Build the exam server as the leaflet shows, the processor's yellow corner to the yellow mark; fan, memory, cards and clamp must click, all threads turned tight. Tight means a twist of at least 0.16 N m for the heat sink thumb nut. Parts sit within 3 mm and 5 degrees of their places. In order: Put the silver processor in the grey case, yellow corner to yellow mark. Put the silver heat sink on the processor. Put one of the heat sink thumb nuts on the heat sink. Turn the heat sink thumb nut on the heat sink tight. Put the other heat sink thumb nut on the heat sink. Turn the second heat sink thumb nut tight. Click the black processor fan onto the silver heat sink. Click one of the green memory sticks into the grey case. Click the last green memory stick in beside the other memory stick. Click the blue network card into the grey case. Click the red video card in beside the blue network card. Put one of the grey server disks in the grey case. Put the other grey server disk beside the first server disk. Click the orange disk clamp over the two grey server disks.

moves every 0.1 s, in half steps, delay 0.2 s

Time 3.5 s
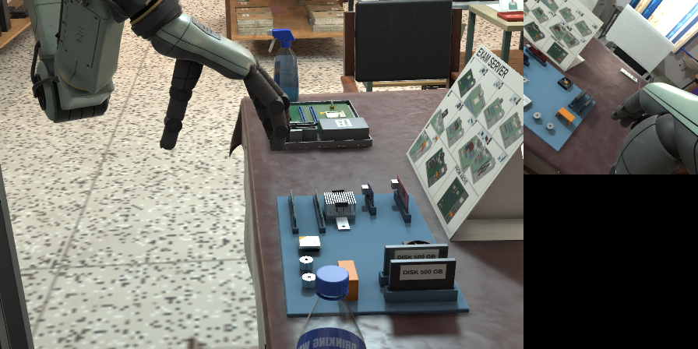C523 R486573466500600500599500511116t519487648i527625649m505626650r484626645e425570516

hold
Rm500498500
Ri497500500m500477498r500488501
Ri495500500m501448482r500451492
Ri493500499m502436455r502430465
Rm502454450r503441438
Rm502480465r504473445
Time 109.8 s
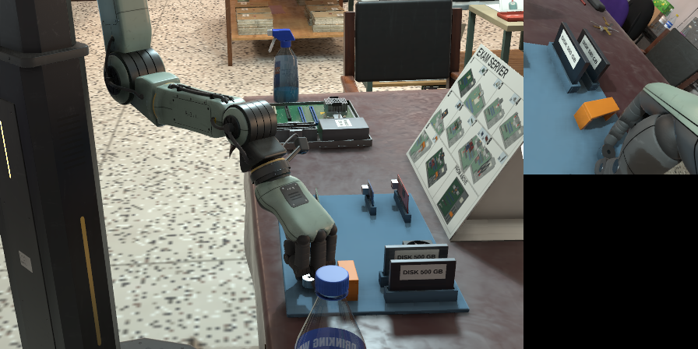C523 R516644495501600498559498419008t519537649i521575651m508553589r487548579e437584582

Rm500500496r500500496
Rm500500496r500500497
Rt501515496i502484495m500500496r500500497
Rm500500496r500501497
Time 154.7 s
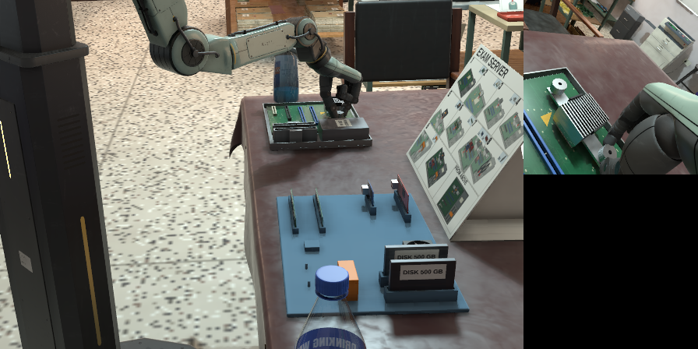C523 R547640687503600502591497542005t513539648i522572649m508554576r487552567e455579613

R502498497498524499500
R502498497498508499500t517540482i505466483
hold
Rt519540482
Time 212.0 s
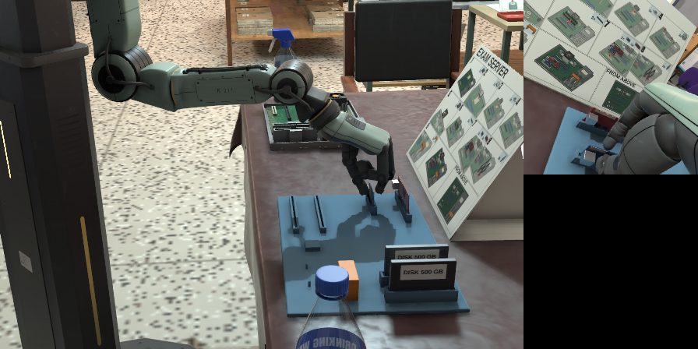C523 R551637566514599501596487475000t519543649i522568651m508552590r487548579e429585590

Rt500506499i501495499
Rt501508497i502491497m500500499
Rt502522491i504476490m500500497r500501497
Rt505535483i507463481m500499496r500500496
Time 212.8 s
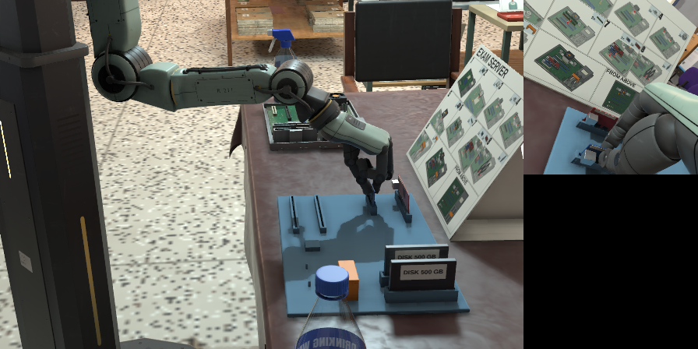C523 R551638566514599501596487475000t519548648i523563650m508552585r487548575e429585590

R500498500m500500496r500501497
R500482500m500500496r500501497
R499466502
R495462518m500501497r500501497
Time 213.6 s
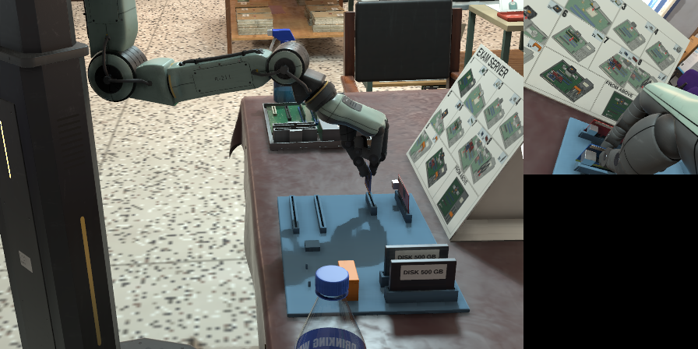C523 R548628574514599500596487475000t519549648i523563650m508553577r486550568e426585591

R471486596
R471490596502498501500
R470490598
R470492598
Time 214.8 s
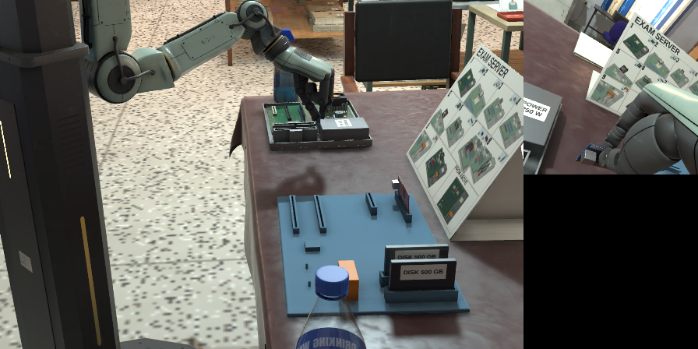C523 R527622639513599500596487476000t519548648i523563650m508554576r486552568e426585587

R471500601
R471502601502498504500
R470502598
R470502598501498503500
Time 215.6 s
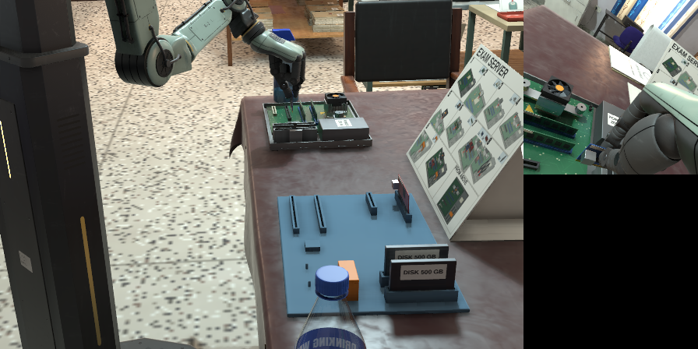C523 R514623684512599500597488477000t519548648i523563650m508554576r486552568e439582610

R471512596502498501500
R472516587t509537481
R475520577
R484524552
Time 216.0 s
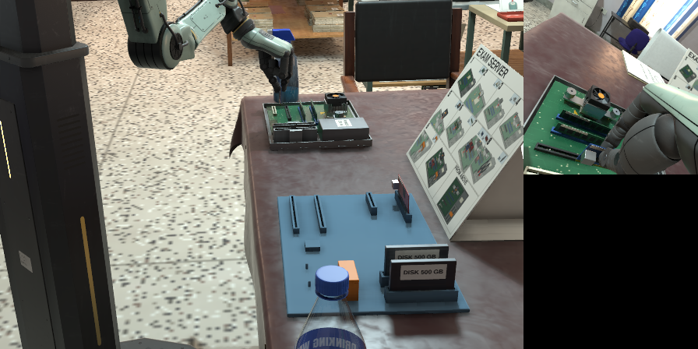C523 R507626705511599500597489478000t519548648i523563650m508554576r486552568e442577626

R492524526
R497516508
hold
hold
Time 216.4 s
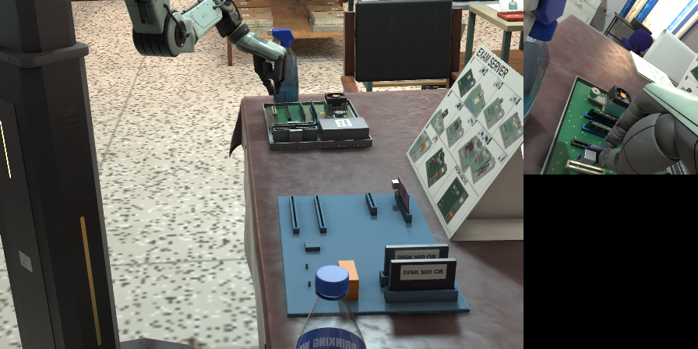C523 R505631713511599500597489478000t519548648i523563650m508554576r486552568e442575633

R500500500504498498500
R498502499505498496500
R497502498505498496500
R498502499505498496500
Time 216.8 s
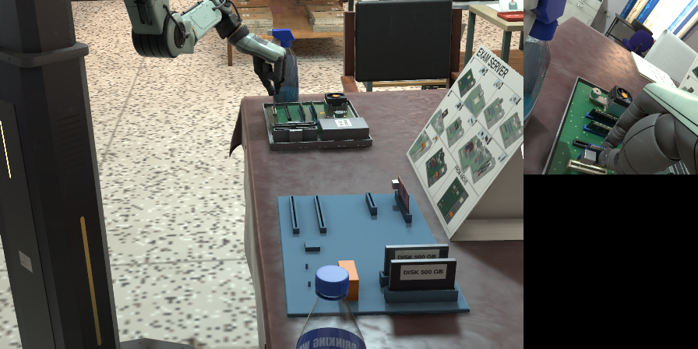C523 R504631713513599503597488479000t519548648i523563650m508554576r486552568e442575631

R500506500
R500512500501500498500
R500514500
R500512500
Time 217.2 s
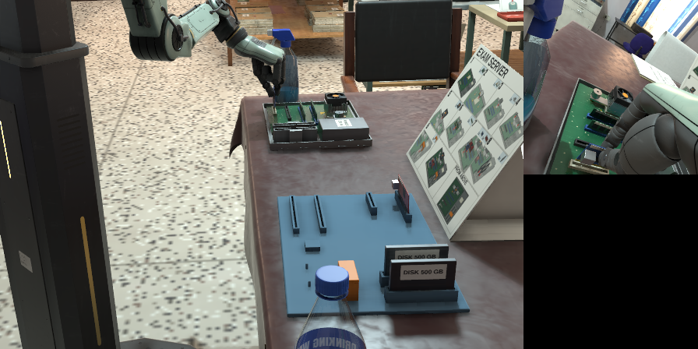C523 R504633713515599505597487479000t519548648i523563650m508554576r486552568e441576630

R500510500
R500510500
R500510500
R500510500
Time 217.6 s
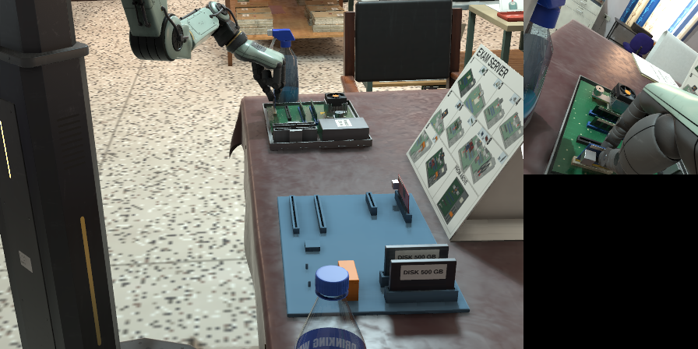C523 R504635713515599505597487479000t519548648i523563650m508554576r486552568e441576630

Rt510538481i508461478
hold
R500506500
hold
hold
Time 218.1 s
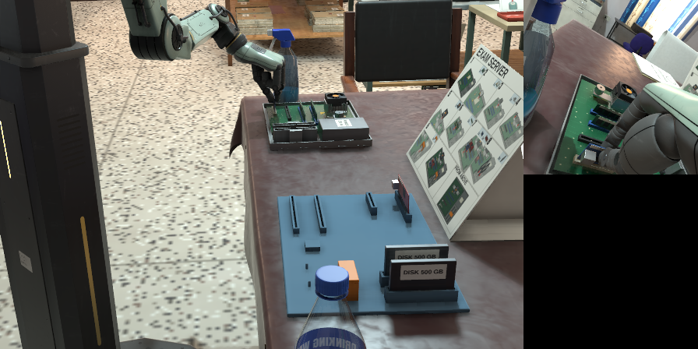C523 R504636713515599505597486479000t519548648i522563650m508554576r486552568e441576630

R498512499
R498518499
R498522499
R500524500
R500526500t506537480i508461477
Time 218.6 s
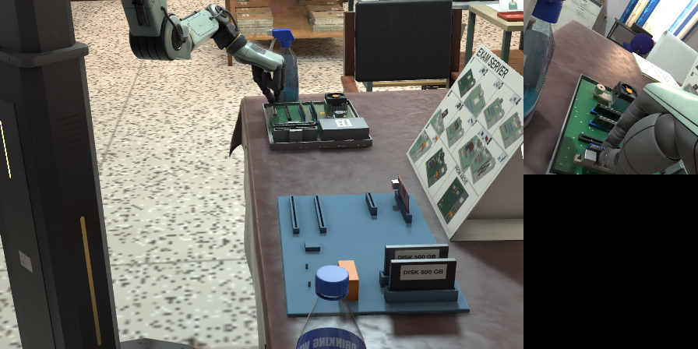C523 R504636713515599505597486479000t519549648i522563650m508554576r486552568e441576630

R500524500
R501518498
R501510498
R500502500
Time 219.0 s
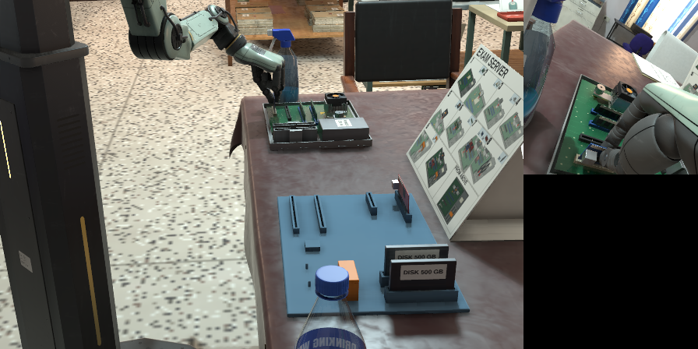C523 R504636713515599505597486479000t518549648i523562650m508554576r486552568e441576630

R500496500
hold
R500496500
hold
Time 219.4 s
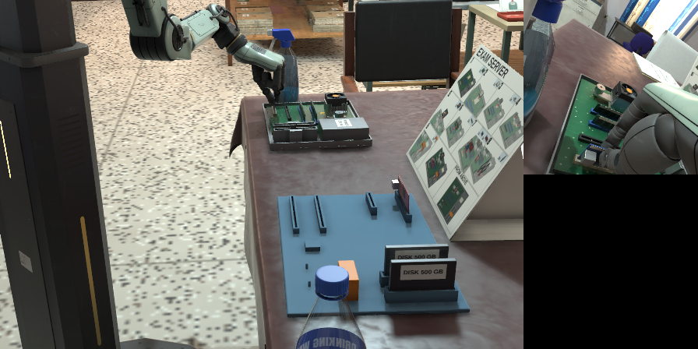C523 R504636713515599505597487479000t518548648i523562650m508554576r486552568e441576630

hold
R500498500t503520492i504479491
R500500500t500501500i500499500
R498502499t500499500i500501500
hold
Rt501500499i501500499
Rt501500499i500503500
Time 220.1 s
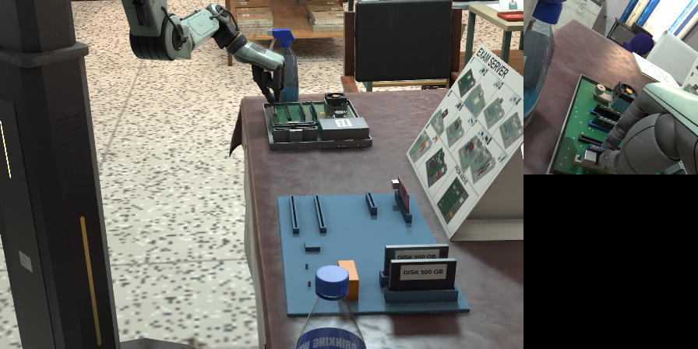C523 R504636713515599505597486479000t518546648i522564651m508554576r486552568e441576630

Rt501497499i500508499m500500501r500500501
Rt501494500i498516500m500499506r500498505
Rt501494501i498512497m500498509r500499506
Rt501498501i499504499m500498509r500499506
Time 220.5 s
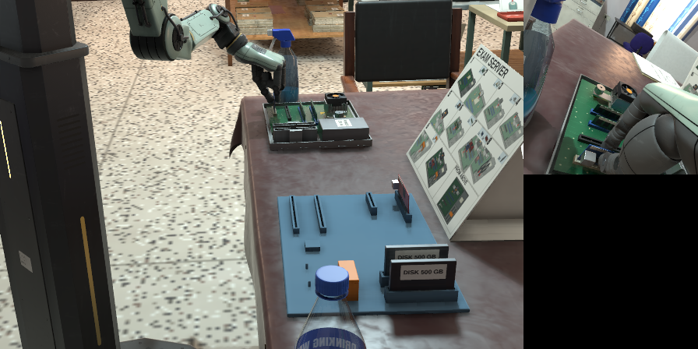C523 R504636713515599505597487479000t519544647i523567651m508554576r486552568e441576630

R501488498i500497500m500500506r500499506
R502468497i500496501m500500503r500498505
R508458481t500507498i500497499m500501502
R519458455t500499500i500501500m500500503r500499502
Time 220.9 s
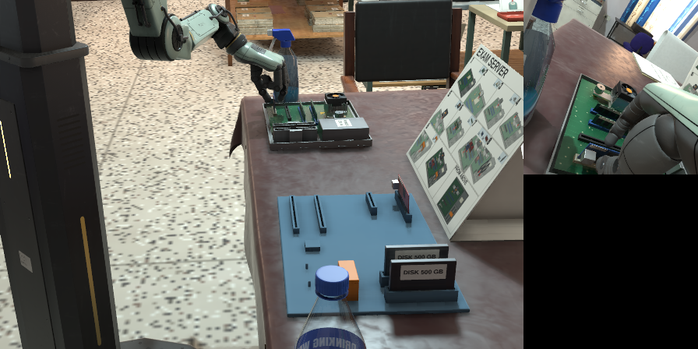C523 R504634712515599505597487479004t520540648i521574650m508552587r487550577e441576629

R529466428i500501501
R536474411498502499500
R540482404
R540488404
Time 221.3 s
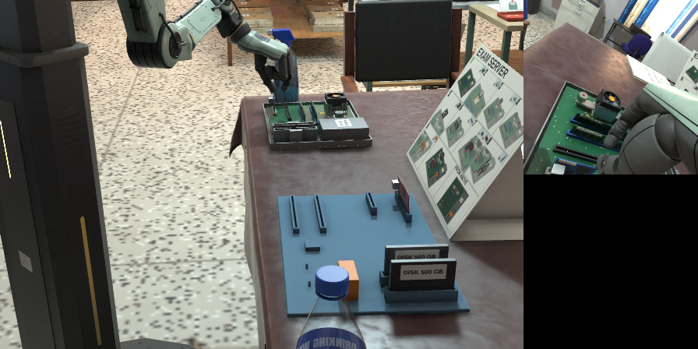C523 R509626701515599505597487479004t520540648i521574650m508552590r487549579e440580618

R540492404497502501500
R539492403
R539494403
R539496403
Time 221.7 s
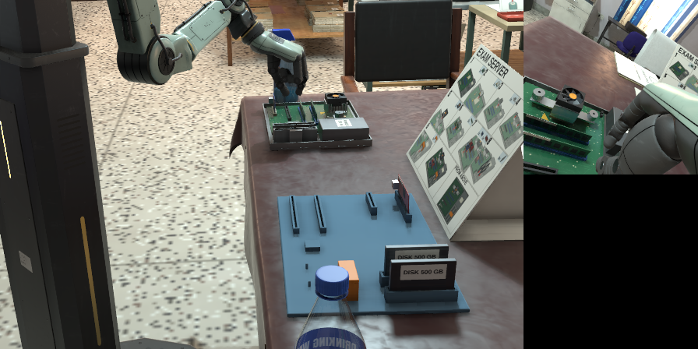C523 R518623679514599504597487478004t519540648i521573651m508552590r487549579e437584604

R539498403498502499500
R540498404
R540500404
R540500401498502499500
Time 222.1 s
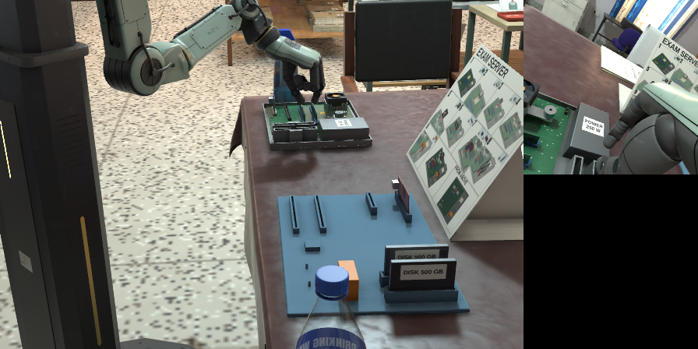C523 R527622657514599503597487478004t519540648i521573651m508552590r487549579e432585593

R539502403
R540502404
R539502403
R539502403498502499500
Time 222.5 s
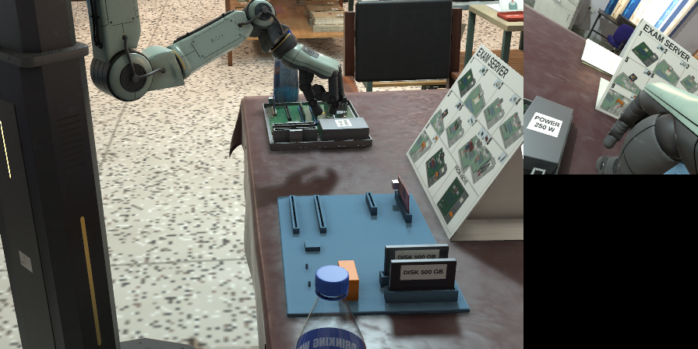C523 R536622635513599503597488477004t519540648i521573651m508552590r487549579e427585589

R540504404
R540504404497502498500
R540504404
R540506404498502499500
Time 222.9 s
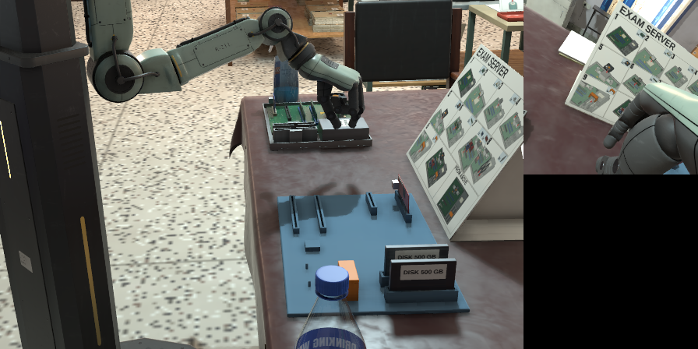C523 R545623614514599503596488477004t519540648i521573651m508552590r487549579e426585589

R539508403
R540506404498502499500
R542508403
R542508403497502501500
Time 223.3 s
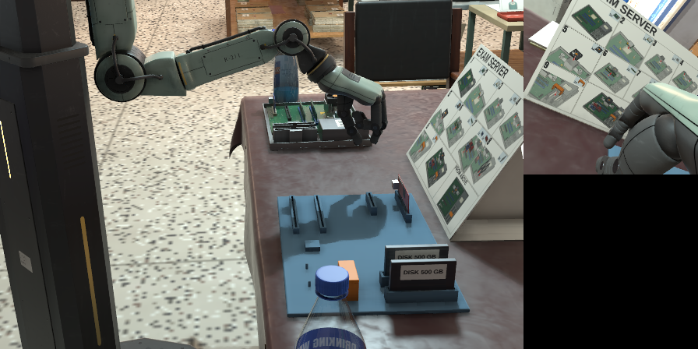C523 R555624589514599502596487476004t519540648i521573651m508552590r487549579e432585590

R538510408
R535512415
R530516431497502498500
R519518455
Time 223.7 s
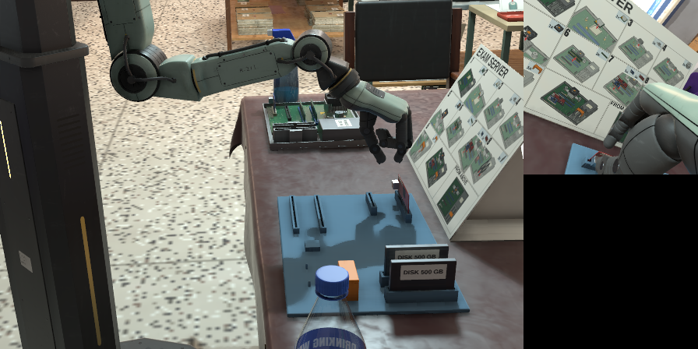C523 R562626571513599502596488476004t519540648i521573651m508552590r487549579e442584588

R509514480
hold
R500500500
hold
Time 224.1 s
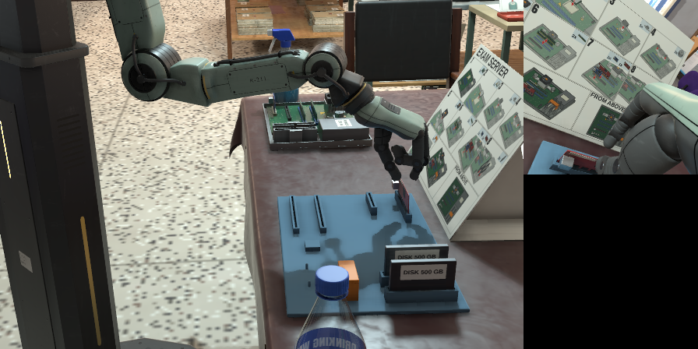C523 R566629562514599501596487475004t519540648i521573651m508552590r487549579e445583586

hold
R499514502
R499528502
R499530502
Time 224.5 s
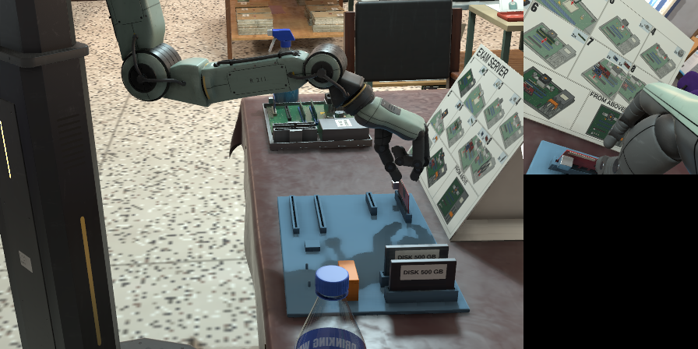C523 R566630562514599500596486475004t519540648i521573651m508552590r487549579e445583586

R500522500
R498514499
hold
hold
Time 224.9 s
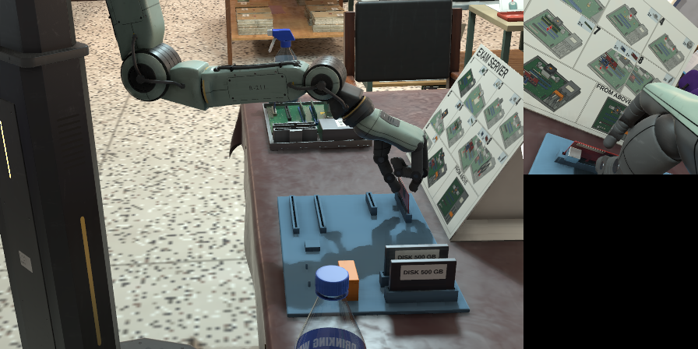C523 R566636562514599500596486475004t519540648i521573651m508552590r487549579e444584586

Rt500501501i500497500
Rt500504501i501494500
Rt500505500i501494500
Rt500506500i501493500
Rt500506500i500494500
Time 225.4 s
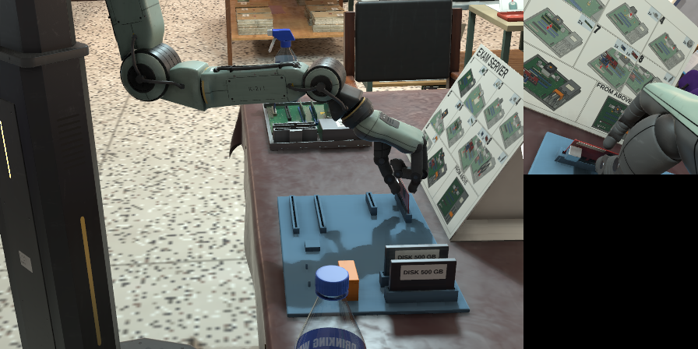C523 R566636562514599500596486475000t520543649i522568651m508552590r487549579e444584586

Rt500505500
Rt500507497i501491497m500500499
Rt502522491i504477491m500500497r500500498
Rt505537482i507465482m500499496r500500496
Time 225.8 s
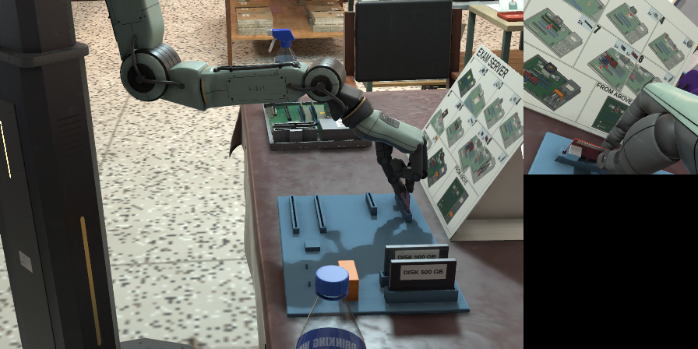C523 R566636562514599500596486475000t519546650i522564651m508552590r487549579e444584586

Rt506542478i507463478m500500496
Rt506544478i507463478m500500496r500500497
Ri508461477m500500496r500500497
Ri508460477m500500496r500500497
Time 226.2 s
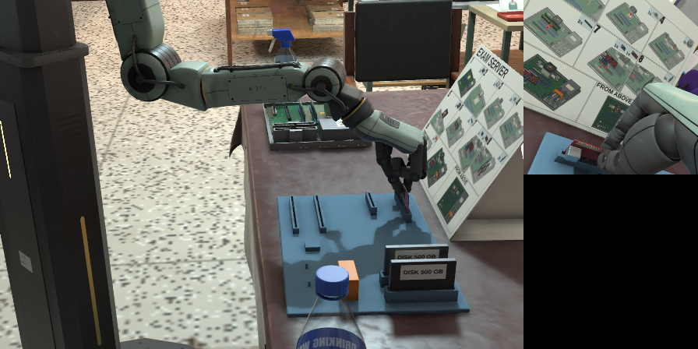C523 R566636562514599500596486475000t519547648i523561650m508552585r487549575e444584586

R500496500m500500496r500501497
R500482500m500500496r500501497
R499466504
R495458518t508541479m500501497r500501497
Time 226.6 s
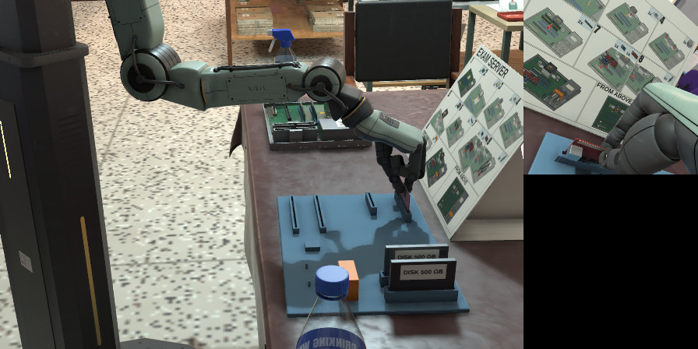C523 R566635562514599500596486475000t518548648i522563650m508552580r487549572e444584586

R487456537
R476462564501500503500
R471470586m500501499r500501498
R468480594
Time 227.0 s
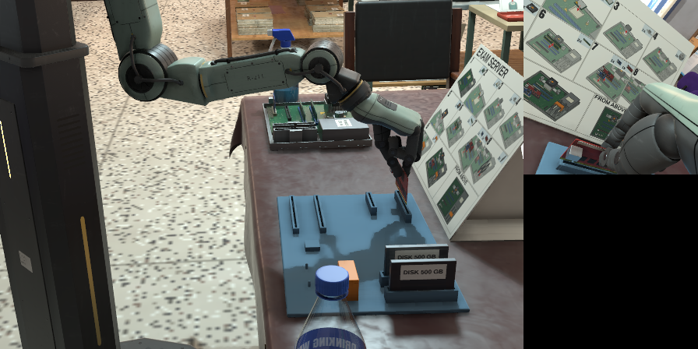C523 R563625570514599500596487475000t518548648i522563650m508553577r487550568e441584588

R467484596
R466488597
R466492597502498501500
R466494597
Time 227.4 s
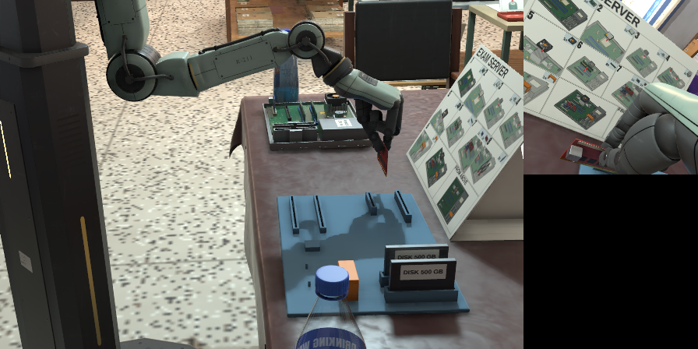C523 R556621589514599500596487475000t518548648i522563650m508554576r486551567e433585590

R466496597501498503500
R466496597
R466498597
R467500599503498502500
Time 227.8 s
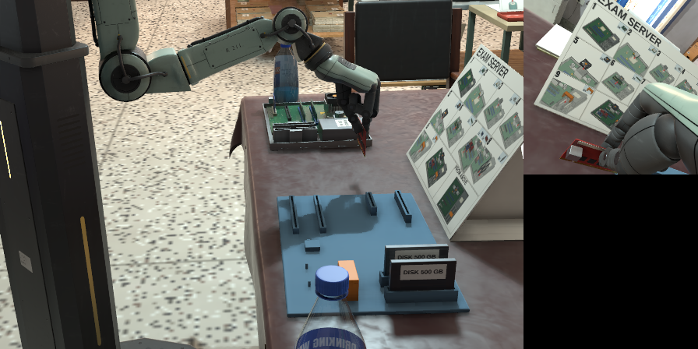C523 R548620611513599499596487476000t518548648i522563650m508554576r486551567e430585590

R467500599
R466500597501498503500
R467502599
R467502599
